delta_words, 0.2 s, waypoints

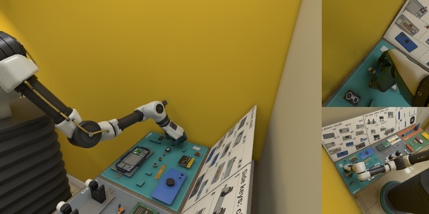R 79 506 786, 0 96 28, 96 9 -28, 15, tips 17 26 107, 17 69 108, 6 43 74, -10 40 66, -22 39 59. Base. Camera 521, 0 37 93, 100 -1 0

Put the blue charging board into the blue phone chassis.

R right 2 down 7 away 7 cw 2 tipright 1 close 1t500500500i500500501m500500500r499500500l500500501 B500500500
